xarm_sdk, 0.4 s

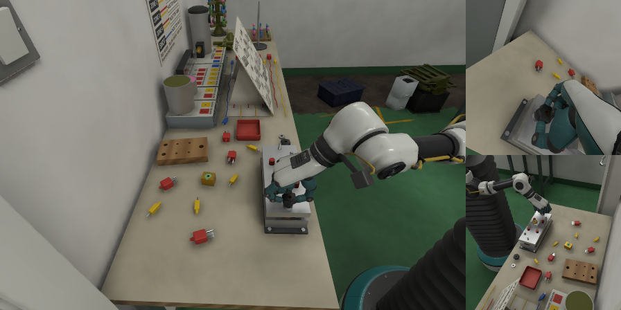R 478 -300 85, -1 0 -100, 94 -34 -1, 15, tips 17 25 106, 17 67 108, 7 44 71, -10 40 63, -21 39 57. Base. Camera 696 -2 550, -22 -71 -67, -94 33 -4
arm.set_servo_cartesian([478.3, -300.3, 85.1, -179.7, 0.4, 69.9])
arm.set_gripper_position(135)
arm.move_thumb(17.5, 25.1, 105.8)
arm.move_index(17.5, 66.9, 107.6)
arm.move_middle(6.6, 43.8, 70.5)
arm.move_ring(-9.7, 40.0, 62.7)
arm.move_little(-21.3, 39.3, 56.6)
base.move(0.0, 0.0, 0.0)

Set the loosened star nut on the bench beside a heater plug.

arm.set_servo_cartesian([479.8, -299.1, 86.6, -180.1, -0.1, 122.6])
arm.set_gripper_position(3)
arm.move_thumb(17.8, 34.0, 103.9)
arm.move_index(19.6, 56.5, 103.8)
arm.move_middle(6.6, 43.9, 66.4)
arm.move_ring(-9.6, 40.0, 58.8)
arm.move_little(-20.5, 40.3, 53.9)
base.move(0.0, 0.1, 0.0)
